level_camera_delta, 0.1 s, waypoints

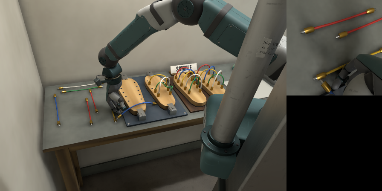R -50 596 641, 55 66 -51, -43 75 51, 6, tips 18 31 106, 19 59 108, 7 45 62. Base. Camera 612, 4 61 79, 100 -6 0

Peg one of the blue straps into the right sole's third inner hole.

R500500500500502500507t500497500i499507499m500500507 B500500500
